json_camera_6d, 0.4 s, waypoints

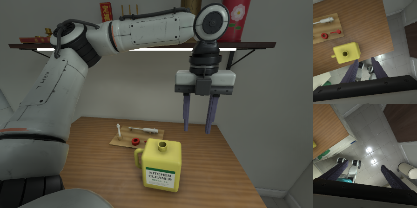R 415 192 9, 0 91 42, 68 30 -66, 128. L 122 71 352, 6 89 44, 96 7 -27, 50. Base. Head 47 25. Camera 1331, 0 -91 -42
{"right": {"position": [0.415, 0.192, 0.009], "rotation": [0.729, -0.286, 0.622, 0.685, 0.304, -0.662], "gripper": 0.128}, "left": {"position": [0.122, 0.071, 0.352], "rotation": [0.278, -0.442, 0.853, 0.959, 0.072, -0.275], "gripper": 0.050}, "base": [0.000, 0.000, 0.000], "head": [0.816, 0.430]}

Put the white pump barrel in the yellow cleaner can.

{"right": {"position": [0.415, 0.192, 0.009], "rotation": [0.729, -0.286, 0.622, 0.685, 0.303, -0.663], "gripper": 0.128}, "left": {"position": [0.085, 0.068, 0.466], "rotation": [-0.160, -0.477, 0.864, 0.983, -0.156, 0.096], "gripper": 0.050}, "base": [0.000, 0.000, 0.000], "head": [0.816, 0.429]}
